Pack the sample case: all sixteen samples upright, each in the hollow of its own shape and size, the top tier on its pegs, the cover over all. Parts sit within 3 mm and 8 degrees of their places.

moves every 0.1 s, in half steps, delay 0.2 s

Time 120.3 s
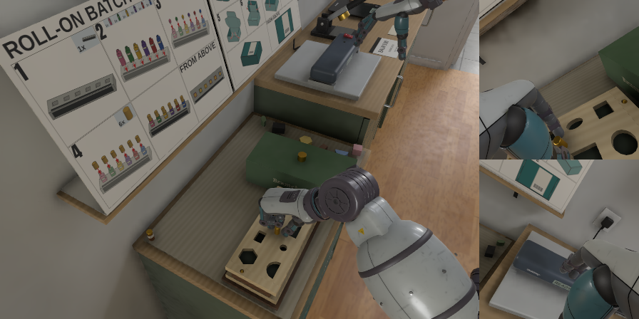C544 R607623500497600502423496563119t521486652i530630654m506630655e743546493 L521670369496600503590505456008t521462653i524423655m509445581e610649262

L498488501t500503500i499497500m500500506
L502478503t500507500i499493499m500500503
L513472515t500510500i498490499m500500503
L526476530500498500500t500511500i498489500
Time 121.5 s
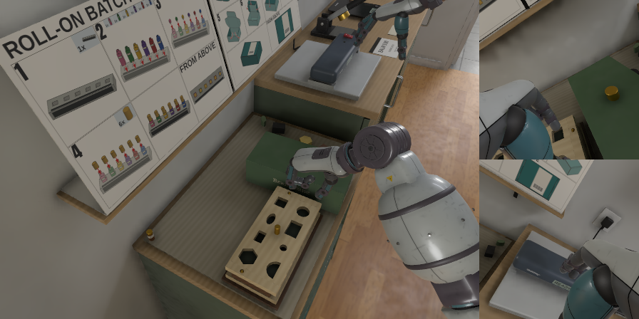C544 R607623500497600503423496563119t521486652i530630654m506630655e743546493 L542660394497600506591505459029t521476653i522407655m509446593e614654282

L569484586503498498500e455490544
L569488586503498498500e454488550
L571494587502498496500e452488554
L570496585503498498500e464490560
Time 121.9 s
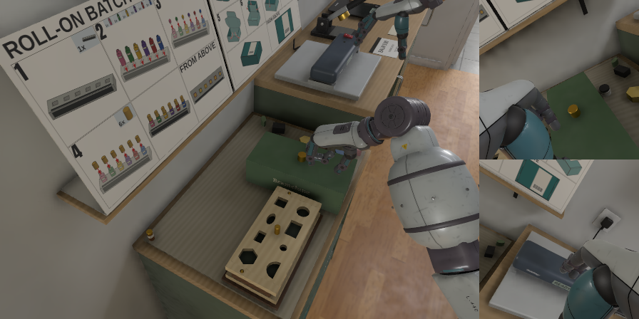C544 R607622500497600503423496563119t521486652i530630654m506630655e743546493 L556657411497600507592505461029t521476653i522407655m509446593e610654292

L570504585503498498500e499496567
L571514582502498496500e527502572
L569520583502498496500e538504571
L570530581503498498500e542504563
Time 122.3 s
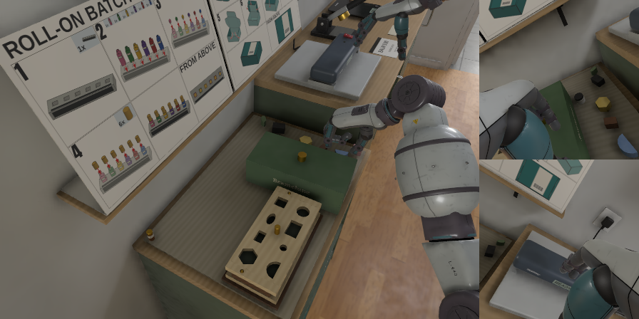C544 R607623500497600503423496563119t521486652i530630654m506630655e743546493 L571657428498600508593505463030t521476653i522407655m509446593e604652304

L566538578504498499500e545502556
L563544575504498499500e544500552
L558556567503498498500e540500543
L551562557e516496533
